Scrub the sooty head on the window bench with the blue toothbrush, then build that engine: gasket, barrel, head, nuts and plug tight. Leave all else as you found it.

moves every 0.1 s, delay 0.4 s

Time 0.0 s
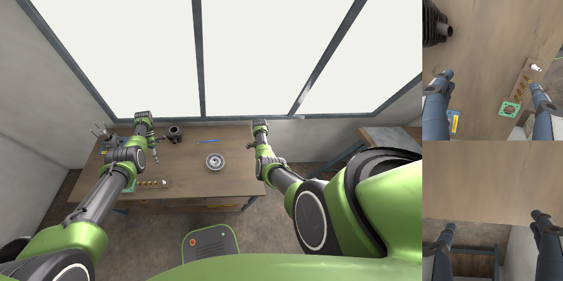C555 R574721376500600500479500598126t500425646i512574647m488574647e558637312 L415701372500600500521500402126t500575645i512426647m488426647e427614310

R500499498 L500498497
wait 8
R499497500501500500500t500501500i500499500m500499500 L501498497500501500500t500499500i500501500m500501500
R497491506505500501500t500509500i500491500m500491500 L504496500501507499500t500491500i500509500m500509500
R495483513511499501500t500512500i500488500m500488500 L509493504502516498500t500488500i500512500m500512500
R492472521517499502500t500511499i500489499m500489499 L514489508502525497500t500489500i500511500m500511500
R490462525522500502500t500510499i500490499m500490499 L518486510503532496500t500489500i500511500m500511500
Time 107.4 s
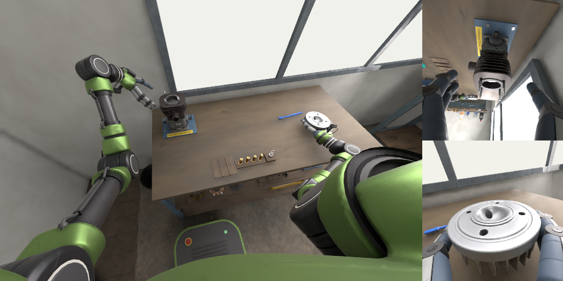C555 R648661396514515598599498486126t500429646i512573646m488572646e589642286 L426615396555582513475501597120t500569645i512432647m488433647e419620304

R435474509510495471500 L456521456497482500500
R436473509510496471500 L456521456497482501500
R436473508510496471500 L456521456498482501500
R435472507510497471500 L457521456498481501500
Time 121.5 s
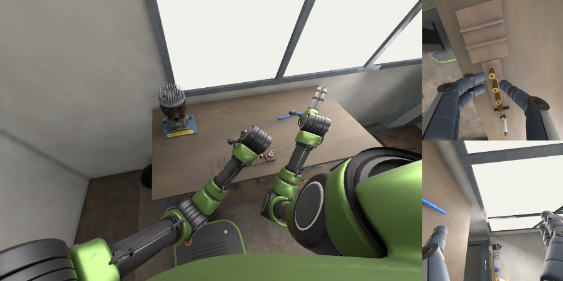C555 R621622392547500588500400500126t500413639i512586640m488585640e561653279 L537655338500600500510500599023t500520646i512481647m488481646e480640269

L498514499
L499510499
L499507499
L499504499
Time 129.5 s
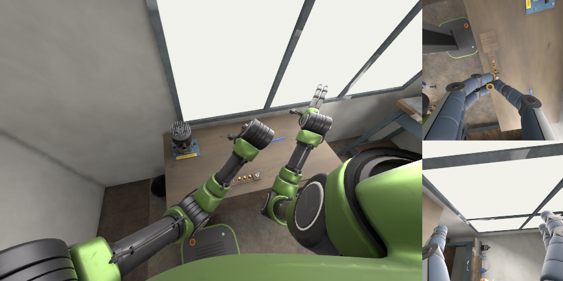C555 R621621392547500588500400500126t500413639i512586640m488585640e562651280 L537646339500600500511500599002t500510645i512492646m488490646e482637271

hold
hold
hold
L497503505499492499500
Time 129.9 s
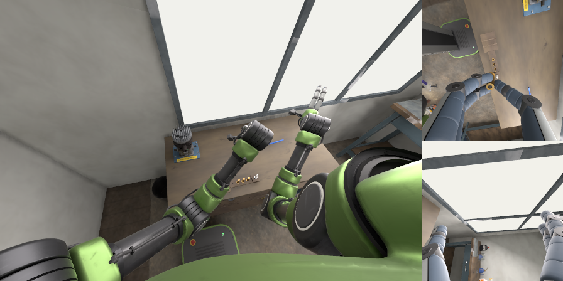C555 R621622392547500588500400500126t500413639i512586640m488585640e561652279 L537648339500600500511500599002t500510645i512492646m488490646e481638271

L495508511498483499500
L492513518498473498500t500493498i500504499m500504499
L490517523498467498500
R499498499 L488520526498463498500
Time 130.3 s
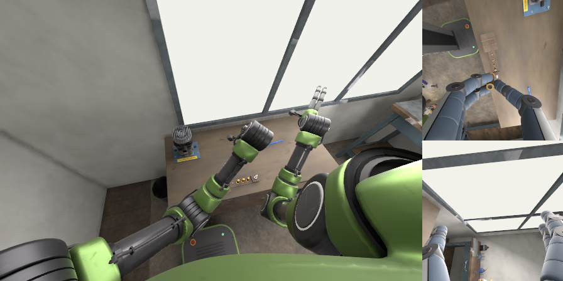C555 R621622392547500588500400500126t500413639i512586640m488585640e561653279 L537648339500600500509500600002t500510645i512492646m488490646e482638271

L488521527498461498500
L488521527498461498500
L487520527499461498500
L486520526499461498500
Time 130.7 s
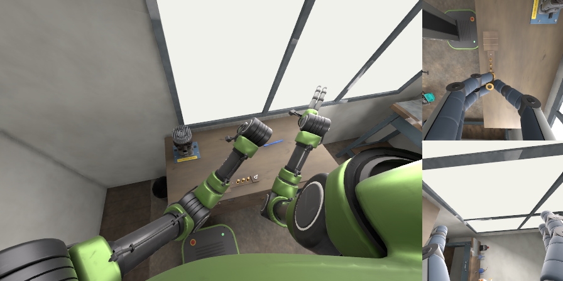C555 R621622392547500588500400500126t500413639i512586640m488585640e561653279 L534653346503600498478503598001t500509645i512491647m488489646e483636276

L486520526499461497500
L486520525500461497500
L485520524500461496500
L484519523500461496500
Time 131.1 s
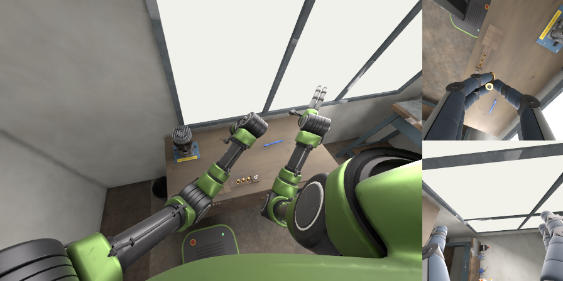C555 R621622392547500588500400500126t500413639i512586640m488585640e561653279 L530662357507600497431507572001t500508645i512491647m488489646e484630282

L484518522500461496500
L483516521500461496500
L484515519501461495500
L483514518501461495500
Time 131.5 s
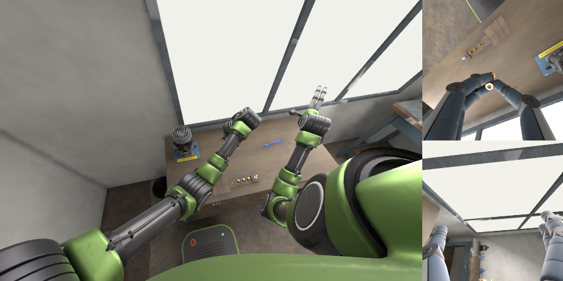C555 R621622392547500588500400500126t500413639i512586640m488585640e561653279 L526668365511599500408510538001t500508645i512491647m488489646e484624290

L482513516501461495500
L482510514500461495500
L482509513500461495500
L482507511500461495500
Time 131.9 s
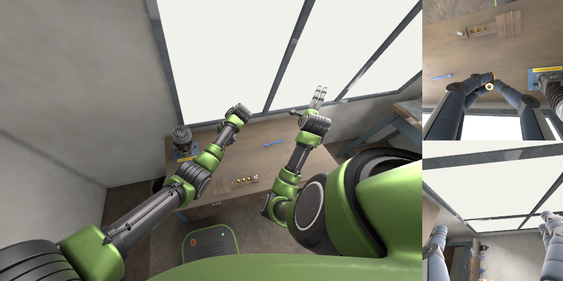C555 R621622391547500588500400500126t500413639i512586640m488585640e561653278 L520675374516598508402516486001t500508645i512491647m488489646e482617298

L481505510500461495500
L481503508499461495500
L481502508498461496500
L481500507498461496500
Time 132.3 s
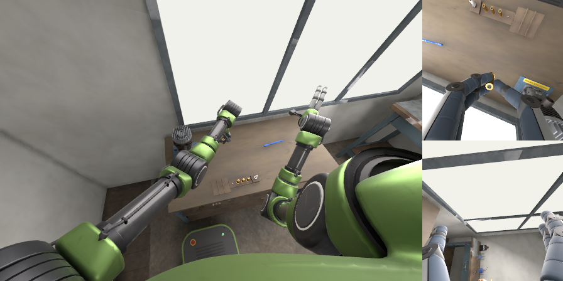C555 R621622391547500588500400500126t500413639i512586640m488585640e561653278 L515679379516598514417521448001t500508645i512491647m488489646e479611304

L481499506498461496500
L480499505497461496500
L480498505497461496500
L480497505496461496500
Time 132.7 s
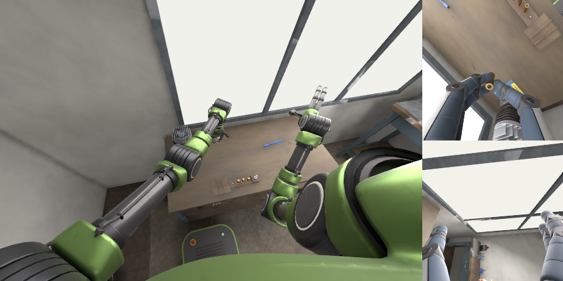C555 R622622391547500588500400500126t500413639i512586640m488585640e562653278 L508681383512597520457524413001t500508645i512491647m488489646e474609308

L480497505496461497500
L481496505496461497500
L481496505496461497500
L480495505497461497500
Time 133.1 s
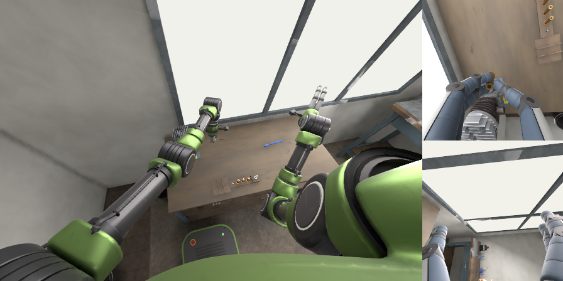C555 R622622391547500588500400500126t500413639i512586640m488585640e562653278 L502681385507597522497522402001t500508645i512491647m488489646e469610310

L480495506497461497500
L480495505497461497500
L480495506497461497500
L479496505497461497500
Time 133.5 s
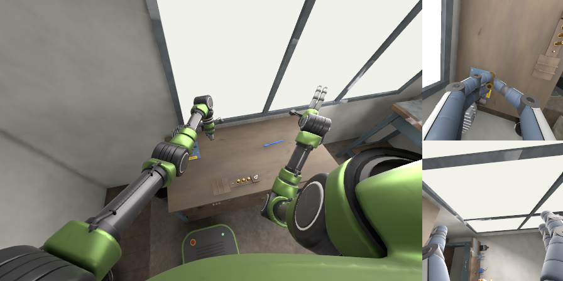C555 R622622391547500588500400500126t500413639i512586640m488585640e562653278 L496680388501598519543516411001t500508645i512491647m488489646e463612310

L479495506497461497500
L479496505497461497500
L479495505497461498500
L479496505497461498500
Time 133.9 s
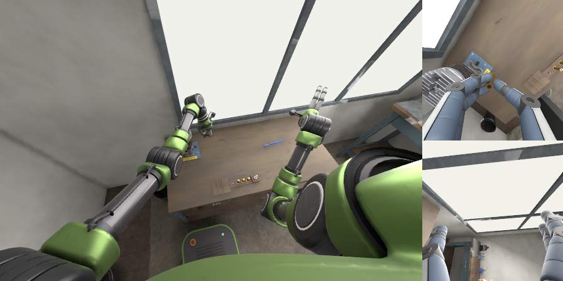C555 R622622391547500588500400500126t500413639i512586640m488585640e562653278 L489678391496599514580511441001t500508645i512491647m488489646e458617308

L479496505498461498500
L478497504499461498500
L478498504499461498500
L477499504499461498500
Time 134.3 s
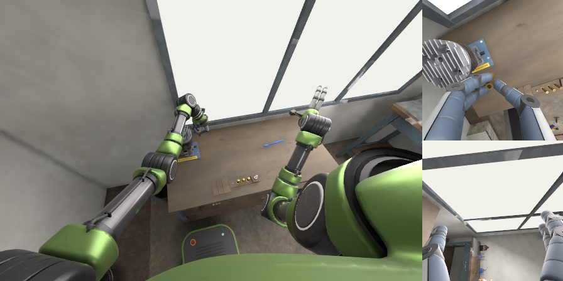C555 R622622391547500588500400500126t500413639i512586640m488585640e562653278 L481677393494600507599507490001t500508645i512491647m488489646e453621305

L477499504499461498500
L477501503500461498500
L477501503500461497500
L477503502501461497500
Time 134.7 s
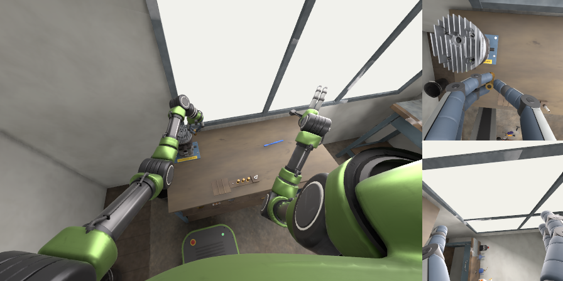C555 R622622391547500588500400500126t500413639i512586640m488585640e562653278 L474677395494600502595505531001t500508645i512491647m488489646e450626302

L477503502501462497500
L480504501501467498500
L484503501501473498500
L490502500501484499500
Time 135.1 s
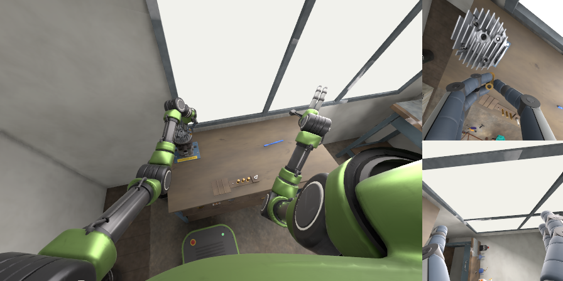C555 R622622391547500588500400500126t500413639i512586640m488585640e562653278 L467677397497600499570503571001t500508645i512491647m488489646e448630298

hold
hold
hold
L500501499499500502500
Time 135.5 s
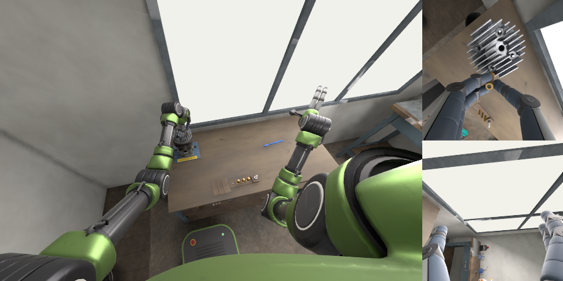C555 R622622391547500588500400500126t500413639i512586640m488585640e562653279 L460679398501600500536500593001t500508645i512491647m488489646e447632296

L500503500497499503500
L501506500496499504500
L501509500496500504500
L500510500
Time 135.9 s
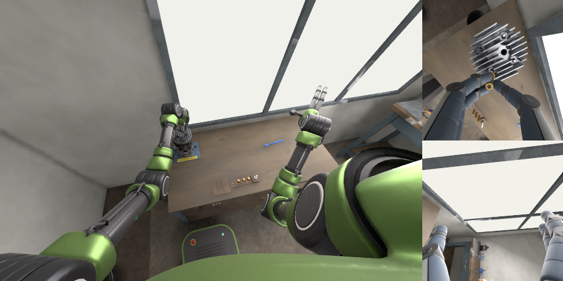C555 R622622391547500588500400500126t500413639i512586640m488585640e562653278 L460679398500600500535500594001t500508645i512491647m488489646e447632295

L500510499499500501500
L499510498
L499509498
L499507498
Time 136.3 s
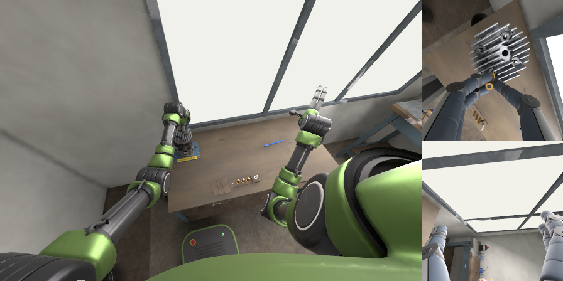C555 R622622391547500588500400500126t500413639i512586640m488585640e562653278 L460682399496600495534506594001t500508645i512491647m488489646e448630298

L499505498
hold
hold
hold
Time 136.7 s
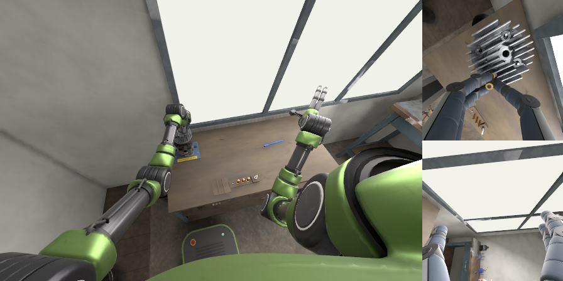C555 R622622391547500588500400500126t500413639i512586640m488585640e562653278 L460685399495600495534506594001t500508645i512491647m488489646e448630298

hold
hold
hold
hold
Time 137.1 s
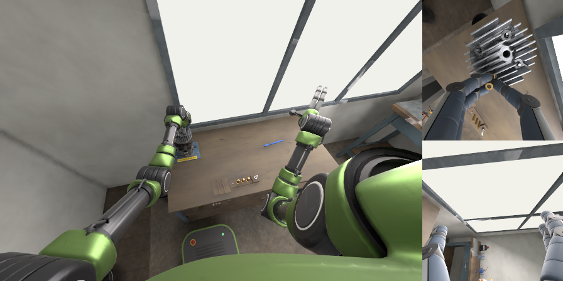C555 R622622391547500588500400500126t500413639i512586640m488585640e562653278 L460686399495600495534506594001t500508645i512491647m488489646e448630298

hold
Lt500496497i500504498m500504498
Lt500501499i500499499m500500499
Lt500507500i500494500m500496500
Lt500509501i500492501m500494501
L499499498t500508501i500493501m500494501
Lt500504500m500497500
Lt500501500i500499500
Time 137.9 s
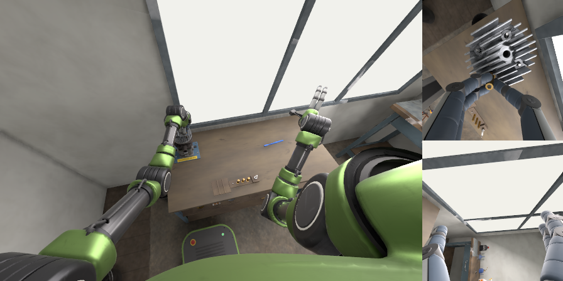C555 R622622391547500588500400500126t500413639i512586640m488585640e562653278 L460686399495600495534506594004t500510645i512490646m488488646e448630298

hold
hold
hold
L499499498501500499500
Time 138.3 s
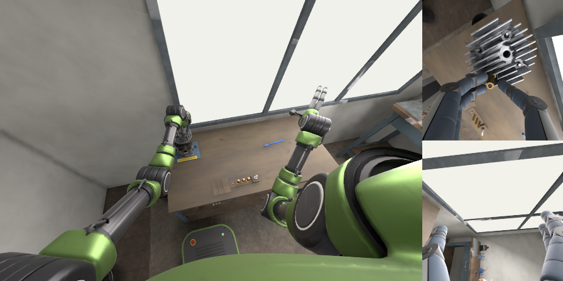C555 R622622391547500588500400500126t500413639i512586640m488585640e562653278 L460686398495600495534506594018t500518646i512483647m488483646e448630298

L499500497502500498500
L498501497503500497500
L498501496504500497500
L498500497503500497500
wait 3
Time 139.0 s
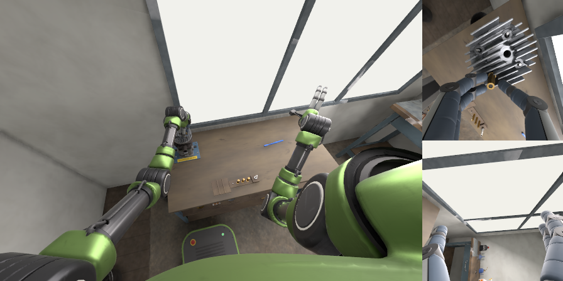C555 R622622391547500588500400500126t500413639i512586640m488585640e562653278 L460687398498600497534503594018t500518646i512483647m488483646e447632296

hold
hold
L499499498501502500500t500495500i500506500m500505500
L499499498501505500500
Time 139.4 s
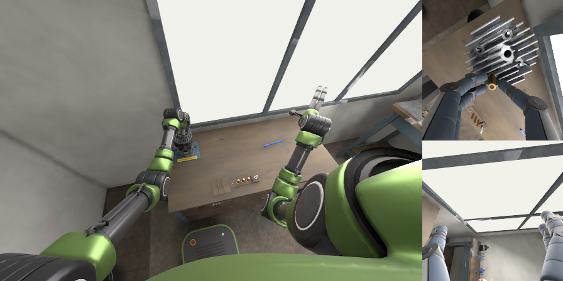C555 R622622391547500588500400500126t500413639i512586640m488585640e562653279 L460687398500600499534501594018t500518646i512483647m488483646e447633295

L499499498501508500500t500495500i500506499m500505500
L499499498501512500500t500495500i500506499m500505500
L500499498501528500500t500499500i500506500m500505500
L500500497501547500500m500505500
L500499497503561501500t500500499i500505500m500505500
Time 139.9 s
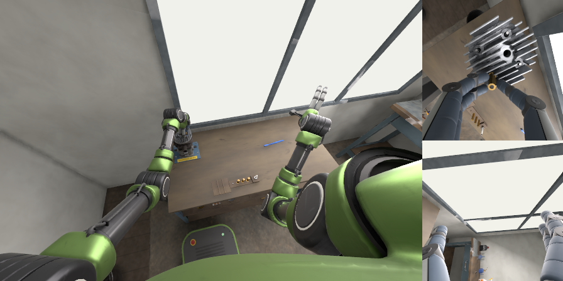C555 R622622391547500588500400500126t500413639i512586640m488585640e562653279 L460687398499600500539500592009t500514646i512488647m488487646e447633295

L500499497504566501500t500497499i500502499m500501500
L500499497506567502500t500491497i500504498m500503498
L500499497507567503500t500486495i500507497m500506497
L499498496509566505500t500485493i500510495m500508496
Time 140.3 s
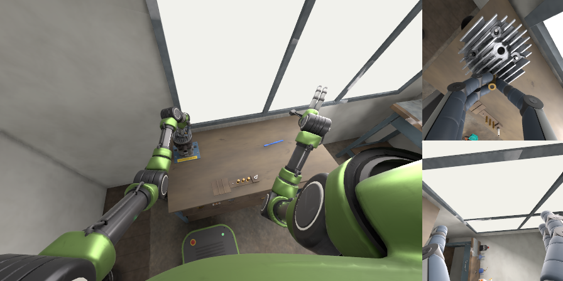C555 R622622391547500588500400500126t500413639i512586640m488585640e562653278 L460687397499600501570500572005t500514646i512493647m488491647e444630298

L499498496510566507500
L498498496510566509500t500487494i500512494
L498498496510566511500t500488495
L497498496510566512500
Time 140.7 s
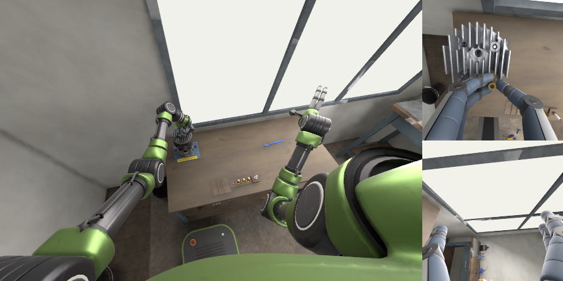C555 R622622391547500588500400500126t500413639i512586640m488585640e562653278 L460687397499600509600501499001t500512645i512493647m488494646e442621306

L497497497509565514500
L497497497507565516500
L498497498505564517500
L498497499503564517500
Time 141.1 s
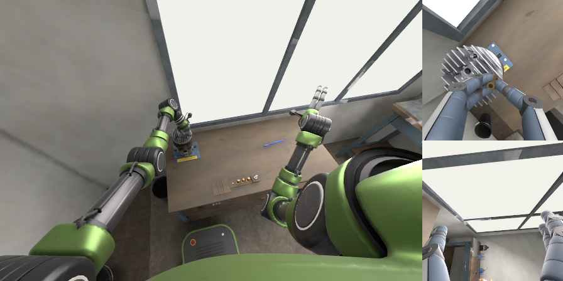C555 R622622391547500588500400500126t500413639i512586640m488585640e562653278 L460688396501597523560518422000t500511645i512493647m488494645e445614312

L498497499500564517500
L498497500497565517500
L498497500495565517500
L499497500494566516500
